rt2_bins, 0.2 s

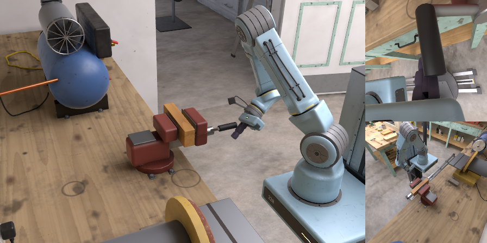R 191 -284 96, 77 19 -61, -1 -95 -32, 0. Base. Camera 855 759 888, -34 -78 -52, -92 40 1

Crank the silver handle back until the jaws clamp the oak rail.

0 128 103 154 128 128 128 255 128 128 128
